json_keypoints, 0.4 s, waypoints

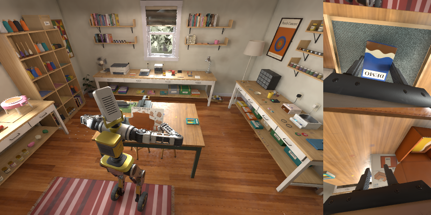R 445 -268 150, 53 31 -79, -51 86 0, 38. L 371 299 47, 0 0 -100, -10 100 0, 69. Base. Camera -634 -618 1234, 79 25 -56, 31 -95 0
{"right": {"points": [381.7, -305.1, 244.4, 459.8, -292.5, 149.6, 430.4, -242.7, 149.6]}, "left": {"points": [371.1, 298.7, 166.9, 367.0, 343.2, 46.9, 375.8, 254.5, 46.9]}, "base": [0.0, 0.0, 0.000]}

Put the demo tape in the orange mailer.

{"right": {"points": [381.4, -305.3, 244.4, 459.6, -292.8, 149.7, 430.1, -242.9, 149.7]}, "left": {"points": [364.2, 231.6, 217.2, 359.6, 272.0, 97.2, 369.3, 191.3, 97.2]}, "base": [-0.2, 0.0, 0.000]}
